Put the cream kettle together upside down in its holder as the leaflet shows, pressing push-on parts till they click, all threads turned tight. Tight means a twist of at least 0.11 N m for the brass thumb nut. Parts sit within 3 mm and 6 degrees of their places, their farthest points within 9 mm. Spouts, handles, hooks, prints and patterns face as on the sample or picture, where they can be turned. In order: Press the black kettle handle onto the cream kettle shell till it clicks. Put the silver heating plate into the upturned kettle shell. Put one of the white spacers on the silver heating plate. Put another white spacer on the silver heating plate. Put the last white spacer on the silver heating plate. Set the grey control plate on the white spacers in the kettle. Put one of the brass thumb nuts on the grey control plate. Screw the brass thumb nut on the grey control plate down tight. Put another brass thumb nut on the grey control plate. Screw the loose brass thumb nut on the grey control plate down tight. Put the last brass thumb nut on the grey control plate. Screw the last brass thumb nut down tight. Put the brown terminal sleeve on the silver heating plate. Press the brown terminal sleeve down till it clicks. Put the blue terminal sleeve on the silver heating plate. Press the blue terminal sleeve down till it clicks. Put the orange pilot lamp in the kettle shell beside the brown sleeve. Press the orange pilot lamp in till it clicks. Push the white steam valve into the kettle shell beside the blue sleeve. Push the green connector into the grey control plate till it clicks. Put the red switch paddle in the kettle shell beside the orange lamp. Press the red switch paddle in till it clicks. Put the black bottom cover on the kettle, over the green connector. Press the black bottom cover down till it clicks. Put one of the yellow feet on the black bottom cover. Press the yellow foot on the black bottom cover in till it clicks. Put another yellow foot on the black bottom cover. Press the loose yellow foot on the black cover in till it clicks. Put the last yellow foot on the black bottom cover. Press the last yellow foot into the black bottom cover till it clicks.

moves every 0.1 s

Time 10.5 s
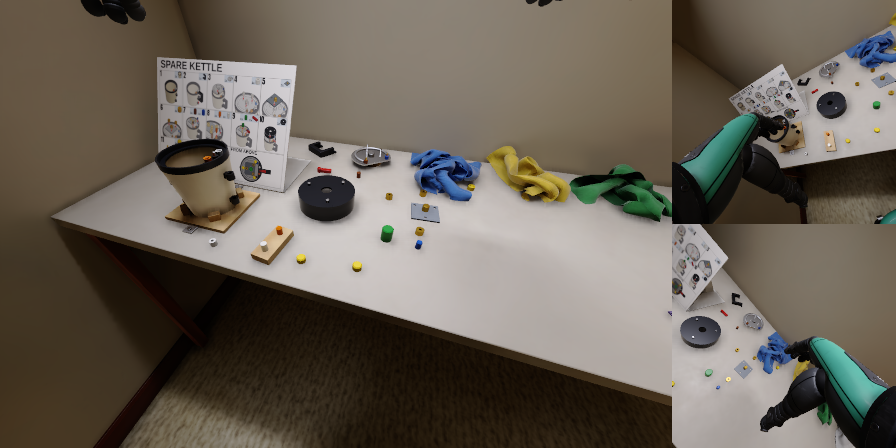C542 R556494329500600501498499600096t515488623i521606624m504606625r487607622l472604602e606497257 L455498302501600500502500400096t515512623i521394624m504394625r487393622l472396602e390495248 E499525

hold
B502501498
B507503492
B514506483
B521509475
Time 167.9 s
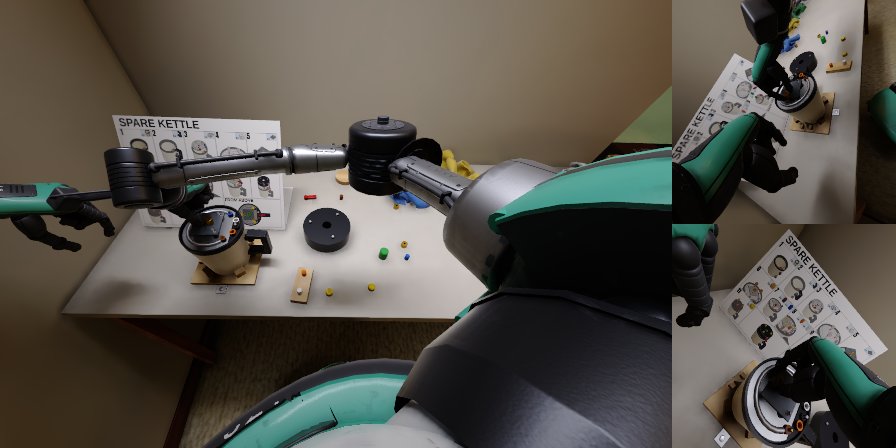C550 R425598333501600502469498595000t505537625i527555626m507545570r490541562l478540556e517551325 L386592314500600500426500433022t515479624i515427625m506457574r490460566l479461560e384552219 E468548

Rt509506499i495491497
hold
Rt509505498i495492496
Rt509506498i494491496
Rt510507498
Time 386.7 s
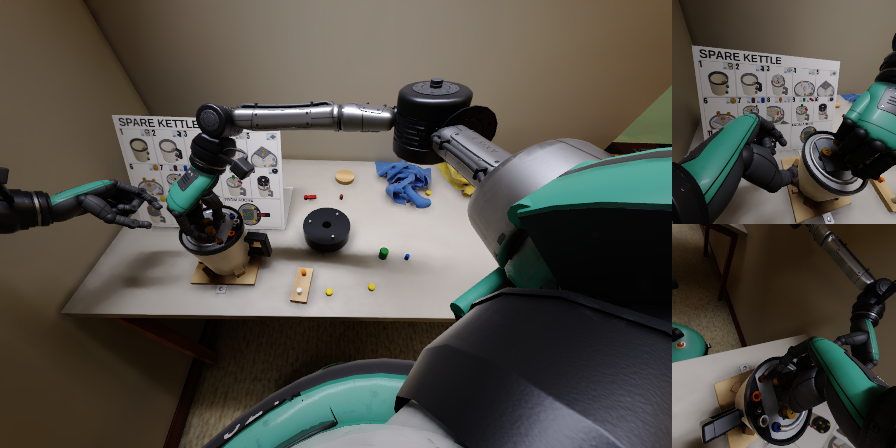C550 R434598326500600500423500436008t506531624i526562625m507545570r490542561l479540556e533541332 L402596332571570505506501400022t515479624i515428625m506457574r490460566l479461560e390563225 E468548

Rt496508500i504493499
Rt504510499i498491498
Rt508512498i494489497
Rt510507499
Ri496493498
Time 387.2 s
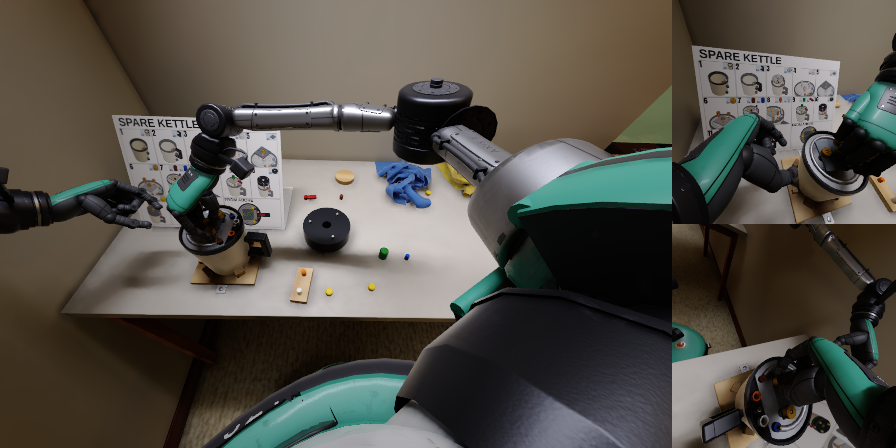C550 R434598326500600500423500436000t506537624i525556625m507545570r490542561l479540556e533541332 L402596332571570505506501400022t515479624i515428625m506457574r490460566l479461560e390563225 E468548

Ri496493497
Rt510507498i496493497
Rt510508497i495492496
Rt511509497
Ri496491496
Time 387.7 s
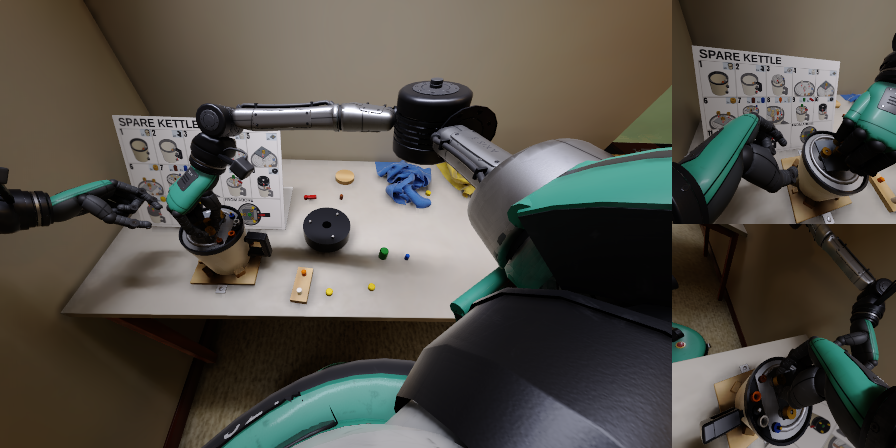C550 R434598326500600500423500436004t510534624i520559625m507545570r490542561l479540556e533541332 L402596332571570505506501400022t515479624i515428625m506457574r490460566l479461560e390563225 E468548

Rt510511496
Ri498490497
Rt505500499i498501500
Rt503497500i498503500
Rt502496500i499505500
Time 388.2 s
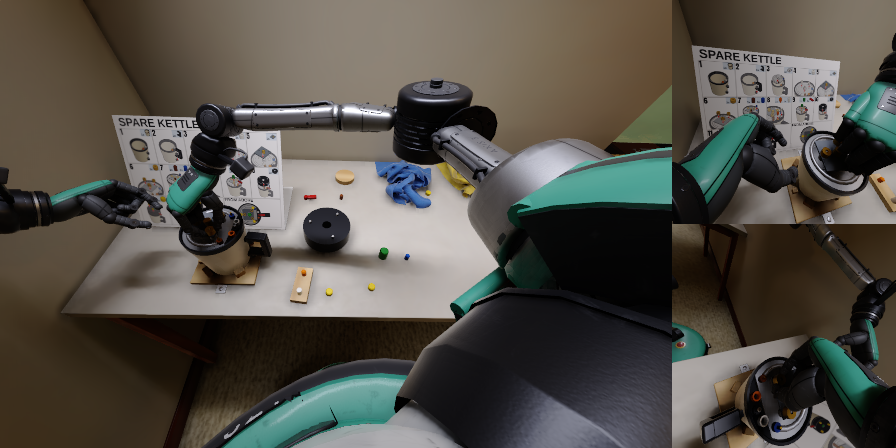C550 R434598326500600500423500436008t517531624i515562625m507545570r490542561l479540556e533541332 L402596332571570505506501400022t515479624i515428625m506457574r490460566l479461560e390563225 E468548

Rt498497500i501503500
Rt492499500i506501500
Rt487503500i511497500
Rt488506500i512495500
Rt494507500i507494500
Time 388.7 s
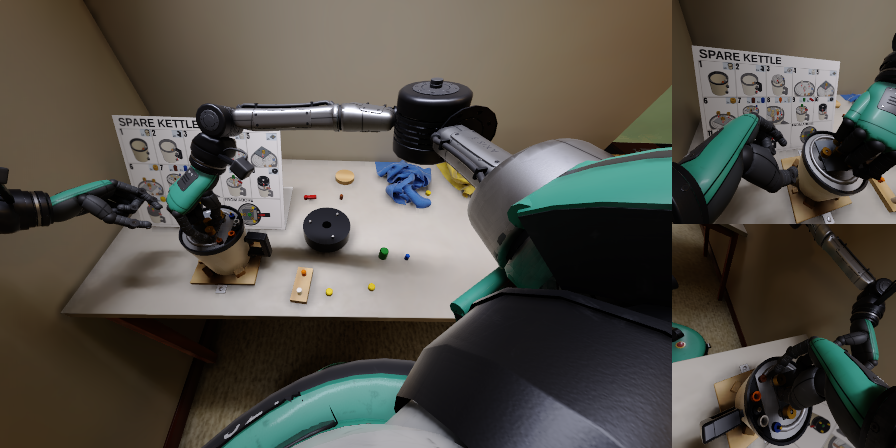C550 R434598326500600500423500436005t504533624i528561625m507545570r490542561l479540556e533541332 L402596332571570505506501400022t515479624i515428625m506457574r490460566l479461560e390563225 E468548

Rt501509499i500492498
Rt507511498i495489497
Rt508510498i494489497
Rt509506499i496493498
Rt509506499
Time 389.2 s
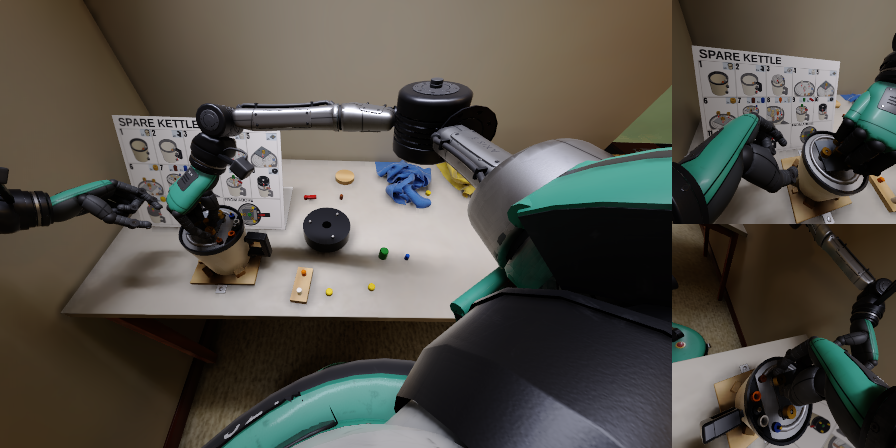C550 R434598326500600500423500436000t506537624i525556625m507545570r490542561l479540556e533541332 L402596332571570505506501400022t515479624i515428625m506457574r490460566l479461560e390563225 E468548

Rt510507498i496493497
Ri495493497
Rt511508497i495492496
Ri496491496
Rt510510496i496491496
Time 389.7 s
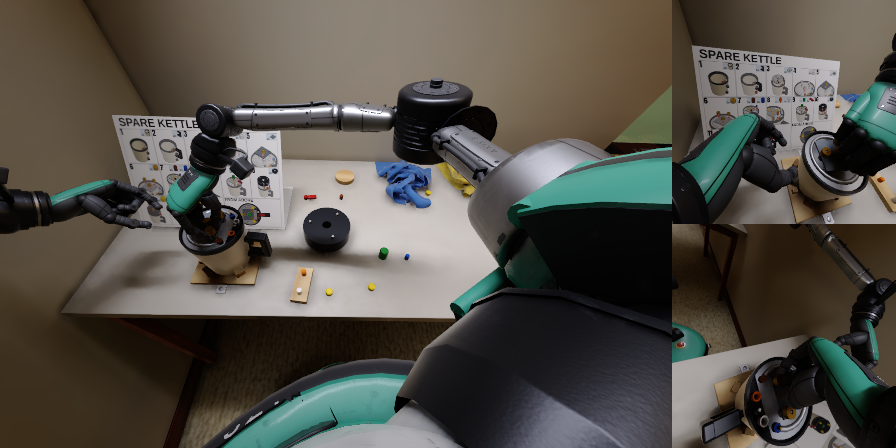C550 R434598326500600500423500436004t511533624i519559625m507545570r490542561l479540556e533541332 L402596332571570505506501400022t515479624i515428625m506457574r490460566l479461560e390563225 E468548

Rt509511496
Rt508512496
Rt503499500i499502500
Rt502496500i499505500
Rt500496500
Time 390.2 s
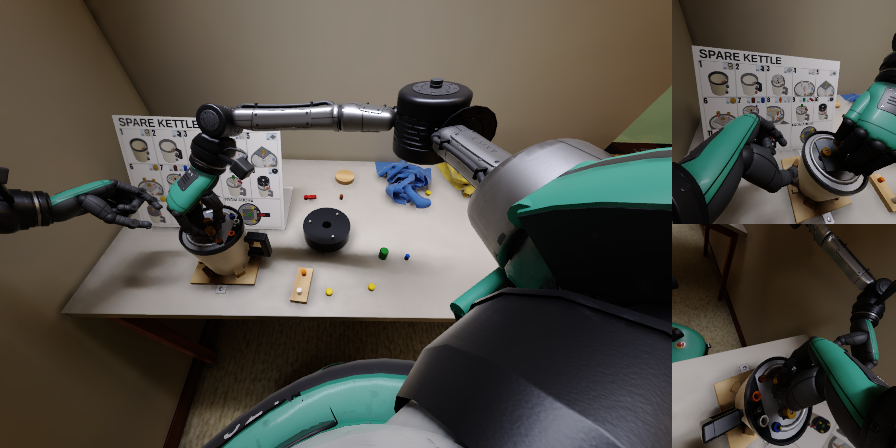C550 R434598326500600500423500436009t517530624i515563625m507545570r490542561l479540556e533541332 L402596332571570505506501400022t515479624i515428625m506457574r490460566l479461560e390563225 E468548

Rt495497500i504503500
Rt490501500i510499500
Rt487505500i513495500
Rt490507500i509493500
Rt497508499i502492499
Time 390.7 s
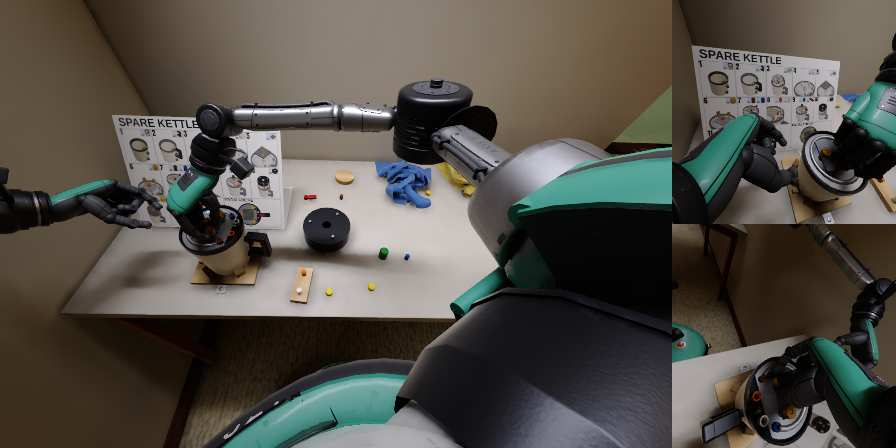C550 R434598326500600500423500436003t503534624i529559625m507545570r490542561l479540556e533541332 L402596332571570505506501400022t515479624i515428625m506457574r490460566l479461560e390563225 E468548

Rt505510499i496490498
Rt509511498i494489497
Rt510507499i496492498
Ri496493497
Rt509507498i496493497
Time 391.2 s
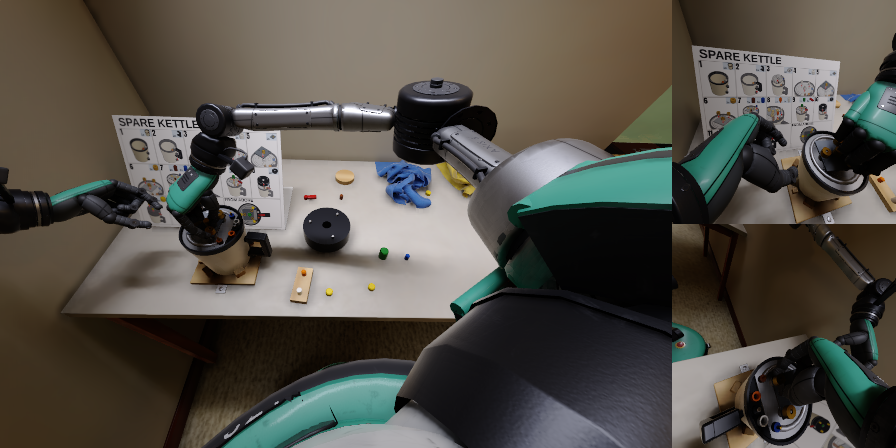C550 R434598326500600500423500436000t506537624i525556625m507545570r490542561l479540556e533541332 L402596332571570505506501400022t515479624i515428625m506457574r490460566l479461560e390563225 E468548

Rt509507497i495493496
Rt510508497i495492496
Rt511509497
Rt511510497i497491497
Ri498490496
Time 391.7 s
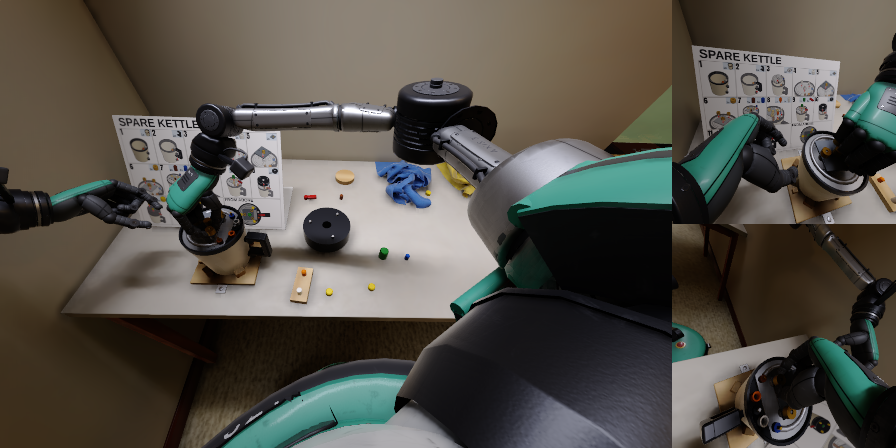C550 R434598326500600500423500436004t512533624i518559625m507545570r490542561l479540556e533541332 L402596332571570505506501400022t515479624i515428625m506457574r490460566l479461560e390563225 E468548

Rt508512496
Rt504500500i498501500
Rt503496499i498504500
Rt502496499i498505500
Rt498497500i502503500
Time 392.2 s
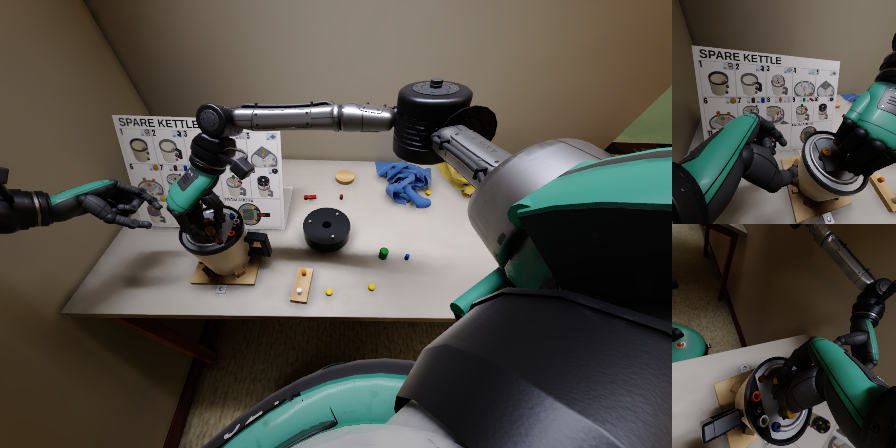C550 R434598326500600500423500436010t517530623i515564625m507545570r490542561l479540556e533541332 L402596332571570505506501400022t515479624i515428625m506457574r490460566l479461560e390563225 E468548

Rt491500500i507500500
Rt487503500i511496500
Rt488506500i511494500
Rt495507500i506494499
Rt503509499i499491498
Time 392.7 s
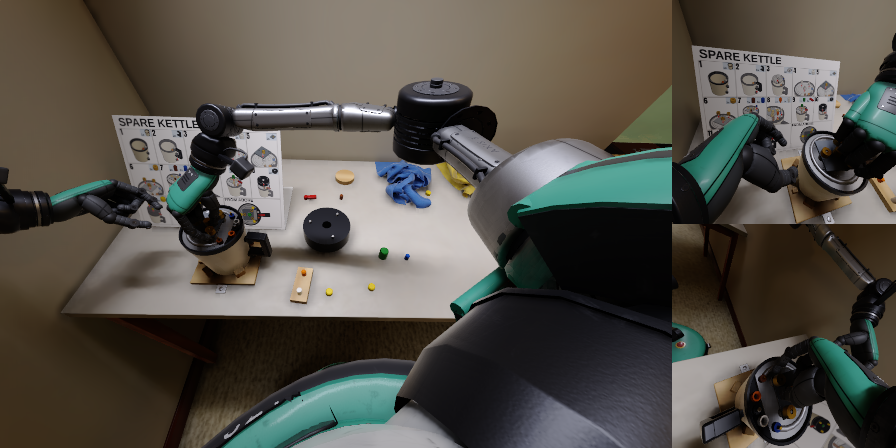C550 R434598326500600500423500436002t503535624i528558625m507545570r490542561l479540556e533541332 L402596332571570505506501400022t515479624i515428625m506457574r490460566l479461560e390563225 E468548

Rt508511498i495489497
Rt510508499i495491498
hold
Ri496493497
Rt509507498i495493497
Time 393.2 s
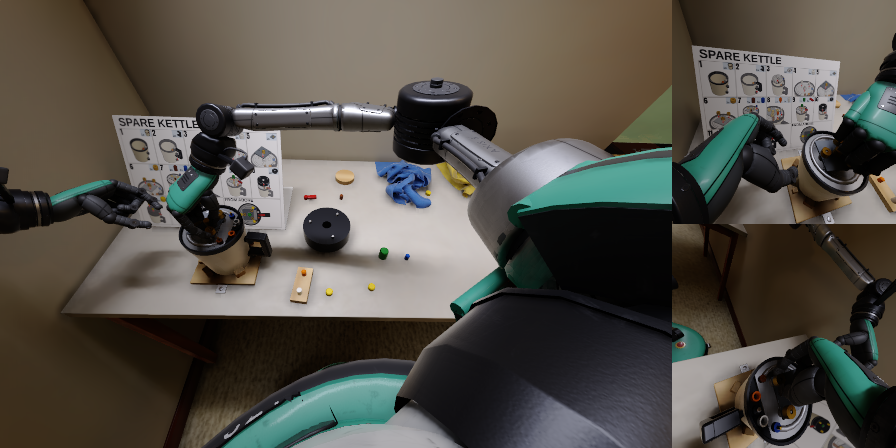C550 R434598326500600500423500436000t506536624i525556625m507545570r490542561l479540556e533541332 L402596332571570505506501400022t515479624i515428625m506457574r490460566l479461560e390563225 E468548

Rt510508497i495493496
Rt511508497i495492496
Ri496491496
Rt510511496i496490496
Rt509512496i498490497
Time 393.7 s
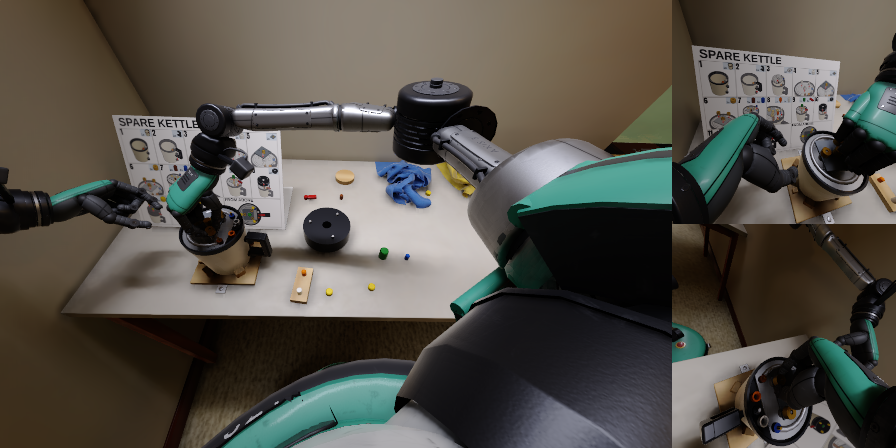C550 R434598326500600500423500436005t513533624i516559625m507545570r490542561l479540556e533541332 L402596332571570505506501400022t515479624i515428625m506457574r490460566l479461560e390563225 E468548

R501500500t505500499i498501500
Rt503498499i499503500
Rt502496500i500505500
Rt499496500
Rt493498500i505502500
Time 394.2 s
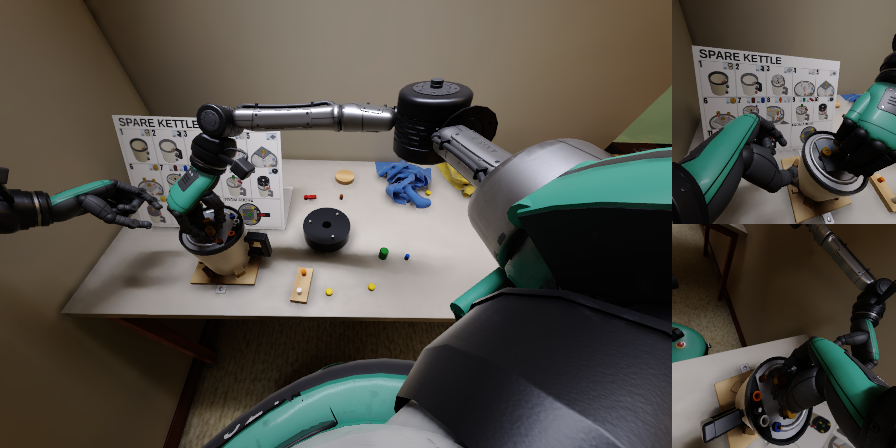C550 R435598326500600500423500436011t516529624i516565625m507545570r490542561l479540556e533541332 L402596332571570505506501400022t515479624i515428625m506457574r490460566l479461560e390563225 E468548

Rt488502500i510498500
Rt487505500i512494500
Rt492507500i508493500
Rt500508500i501492499
Rt507511499i496490497
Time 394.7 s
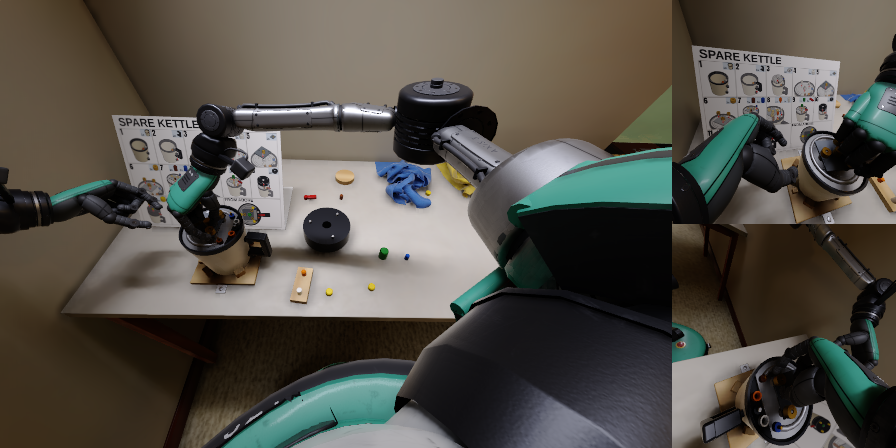C550 R435598326500600500423500436000t504536624i527556625m507545570r490542561l479540556e533541332 L402596332571570505506501400022t515479624i515428625m506457574r490460566l479461560e390563225 E468548

Rt509511498i494489496
Rt509507499i496492498
Ri496493498
Rt509507498i496493497
Rt510507497i496492496
Rt510508497i495492496
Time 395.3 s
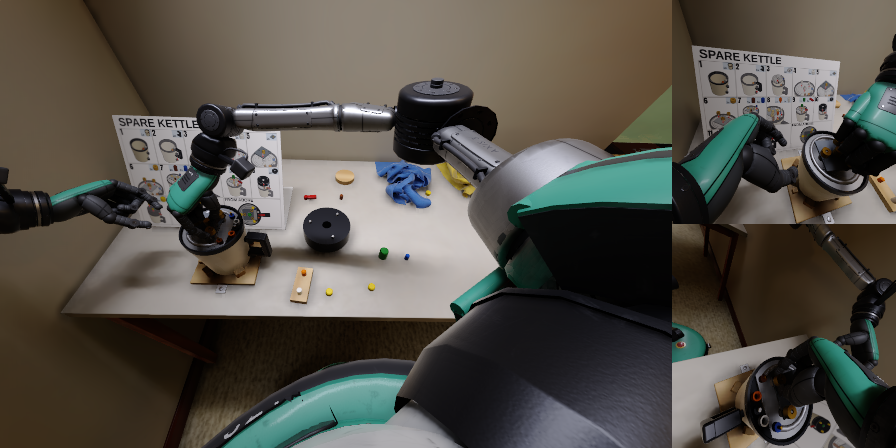C550 R435598326500600500423500436001t507536624i523557625m507545570r490542561l479540556e533541332 L402596332571570505506501400022t515479624i515428625m506457574r490460566l479461560e390563225 E468548

Rt511509497
Ri496491496
Rt510511496
hold
Rt503499499i498501500
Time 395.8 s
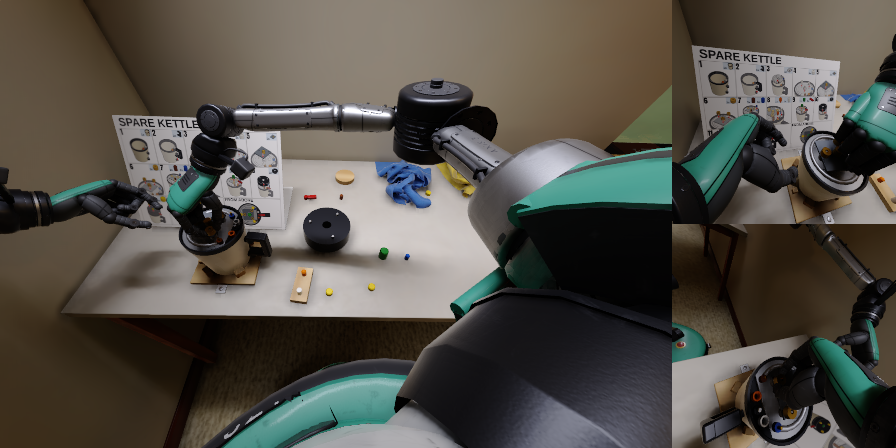C550 R435598326500600500423500436005t516533624i517560625m507545570r490542561l479540556e533541332 L402596332571570505506501400022t515479624i515428625m506457574r490460566l479461560e390563225 E468548

Rt502496500i499504500
Rt501495500i499504500
Rt496497500i503503500
Rt490500500i508500500
Rt487504500i512496500
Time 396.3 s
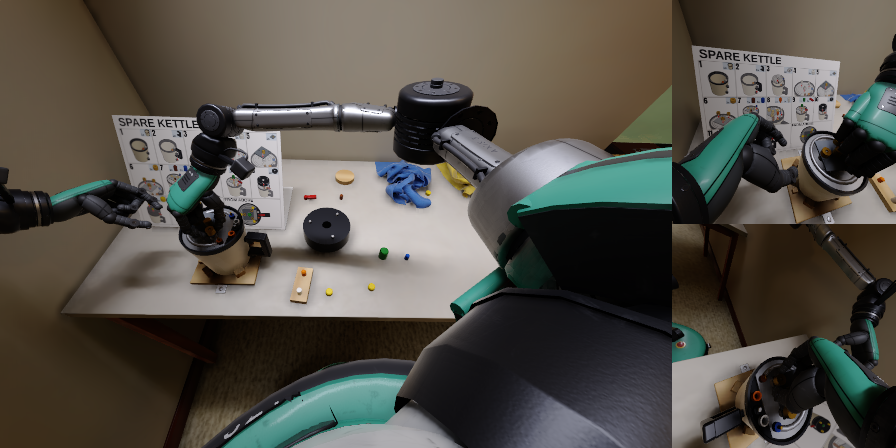C550 R435598326500600500423500436011t513529624i519564625m507545570r490542561l479540556e533541332 L402596332571570505506501400022t515479624i515428625m506457574r490460566l479461560e390563225 E468548

Rt489506500i511494500
Rt496508499i504493499
Rt504510499i497490498
R500500500t509511499i494488497
Rt510507500i495492498
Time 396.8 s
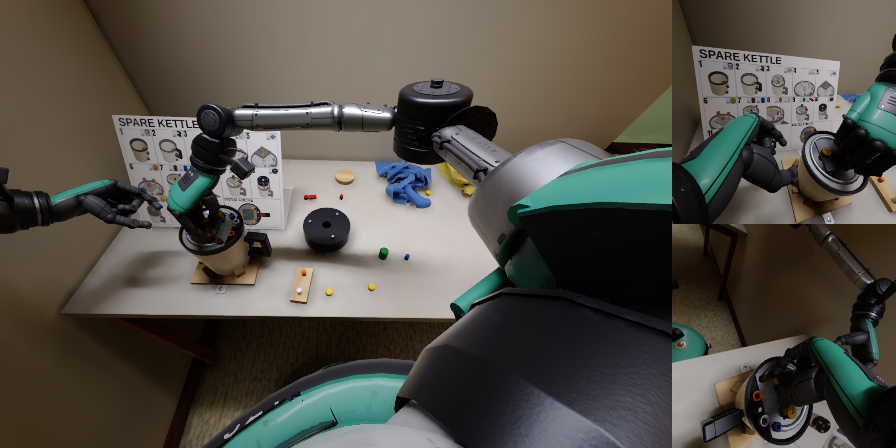C550 R435598326500600500423500436000t505537624i526555625m507545570r490542561l479540556e533541332 L402596332571570505506501400022t515479624i515428625m506457574r490460566l479461560e390563225 E468548

Rt509507499
Rt509507498i496493497
Ri496493496
Rt510508497i495492496
Rt510508497i495492496
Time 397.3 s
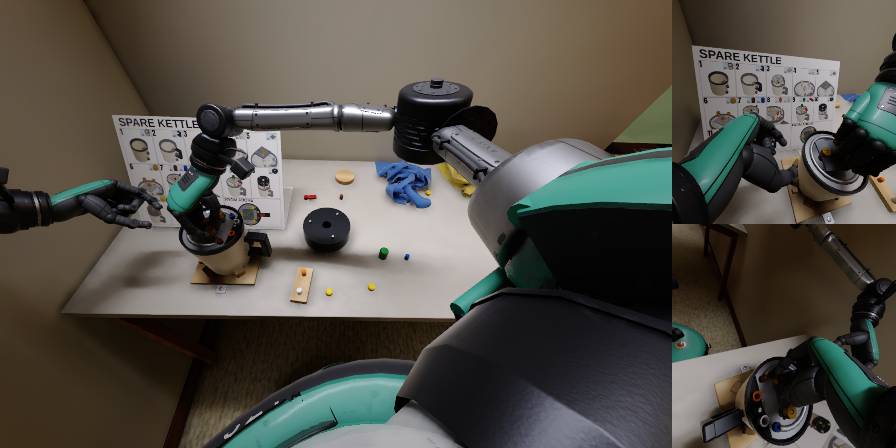C550 R435598326500600500423500436001t508535624i522558625m507545570r490542561l479540556e533541332 L402596332571570505506501400022t515479624i515428625m506457574r490460566l479461560e390563225 E468548

Rt511509496i496491496
Ri497490496
Rt509512496
Rt504500500i498501500
Rt503497500i499503500
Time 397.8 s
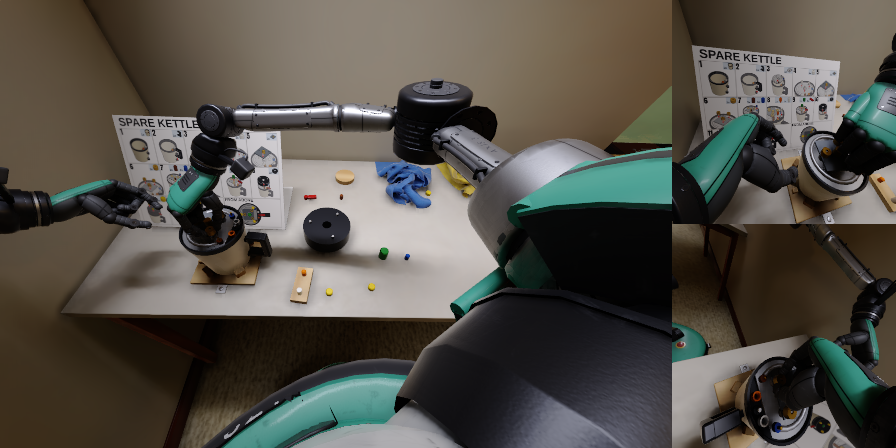C550 R435598326500600500423500436005t516533624i516560625m507545570r490542561l479540556e533541332 L402596332571570505506501400022t515479624i515428625m506457574r490460566l479461560e390563225 E468548

Rt502496500i499505500
Rt498497500i501503500
Rt492499500i506501500
Rt488503500i511497500
Rt488506500i512495500
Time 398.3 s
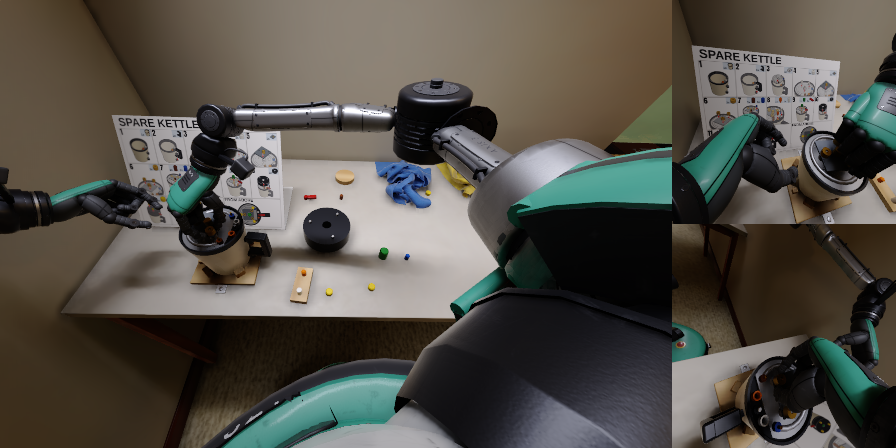C550 R435598326500600500423500436010t510530624i522564625m507545570r490542561l479540556e533541332 L402596332571570505506501400022t515479624i515428625m506457574r490460566l479461560e390563225 E468548

Rt493507500i507494500
Rt501508499i500492499
Rt507510498i495489497
Rt509510498i494489497
Rt509506499i496492498
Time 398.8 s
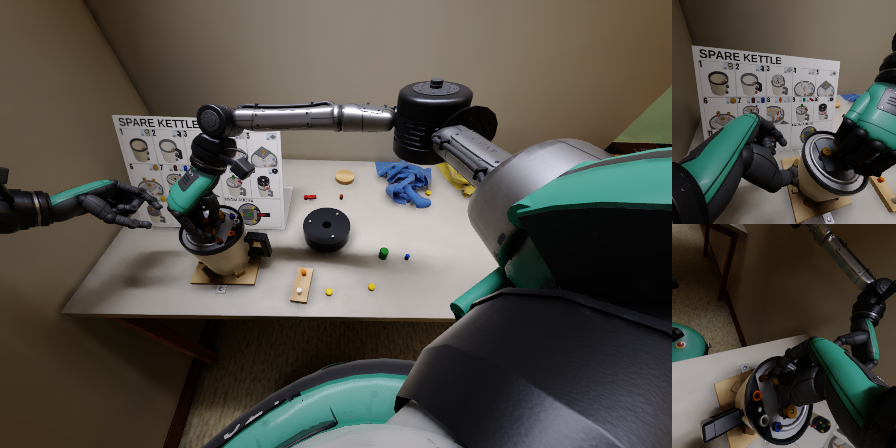C550 R435598326500600500423500436000t506537623i526556625m507545570r490542561l479540556e533541332 L402596332571570505506501400022t515479624i515428625m506457574r490460566l479461560e390563225 E468548

Ri496493497
Rt509507498
Rt510507497i495493496
Rt510508497i495492496
Rt511509497i495491497
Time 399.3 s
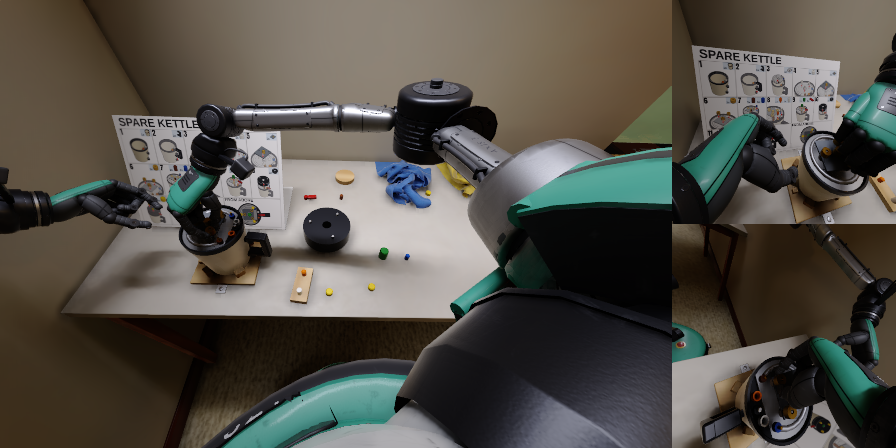C550 R435598326500600500423500436003t509534624i521558625m507545570r490542561l479540556e533541332 L402596332571570505506501400022t515479624i515428625m506457574r490460566l479461560e390563225 E468548

Ri496490497
Rt509511496
hold
Rt503498500i499502500
Rt502495500i500505500
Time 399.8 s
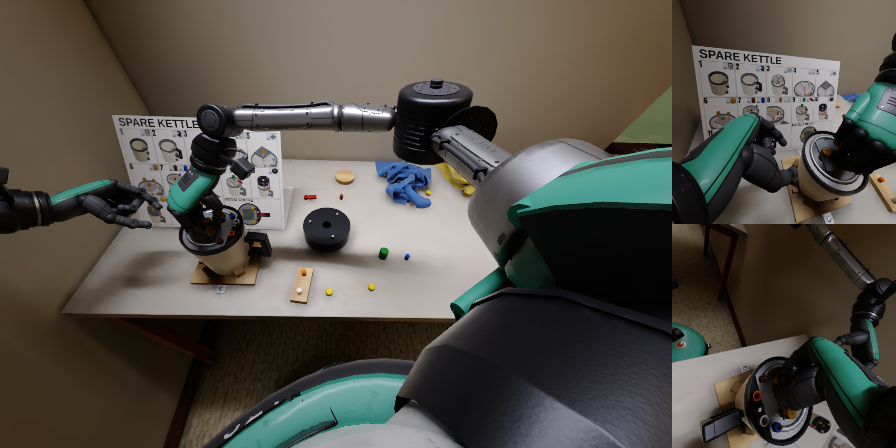C550 R435598326500600500423500436006t516532624i515560626m507545570r490542561l479540556e533541332 L402596332571570505506501400022t515479624i515428625m506457574r490460566l479461560e390563225 E468548

Rt500496500
Rt495498500i504502500
Rt489501500i509499500
Rt487505500i512495500
Rt490507499i509494499
